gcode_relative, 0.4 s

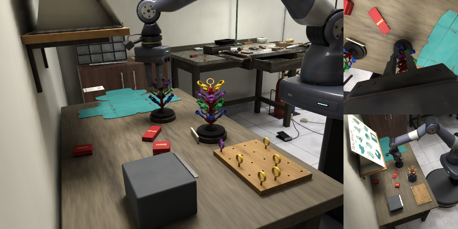R 593 -225 937, -1 0 -100, 51 -86 0, 27. Base. Camera 917 552 1151, -41 -84 -36, -89 46 -6

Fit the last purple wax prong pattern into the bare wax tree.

G91 G1 X7.6 Y8.7 Z25.5 A-0.6 B-0.1 C2.5 S27.2
